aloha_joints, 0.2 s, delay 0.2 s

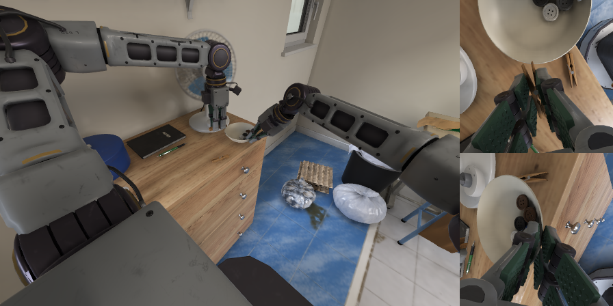R joints 97 -15 -95 52 -63 56 -120, 555 366 81, -2 60 -80, 3 -80 -60, 6. L joints -4 118 4 107 116 -81 -3, 477 483 120, 0 1 -100, -34 -94 -1, 11. Torso joints 309. Camera 89 62 454, 56 52 -64, 68 -74 0
[-0.065, 2.065, 0.064, 1.873, 2.025, -1.419, -0.045, 0.10, 1.691, -0.269, -1.651, 0.908, -1.106, 0.974, -2.102, 0.06, 0.309]

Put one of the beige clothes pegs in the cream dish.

[-0.294, 2.120, 0.263, 1.775, 2.058, -1.395, -0.327, 0.00, 1.691, -0.267, -1.650, 0.910, -1.106, 0.972, -2.101, 0.00, 0.309]
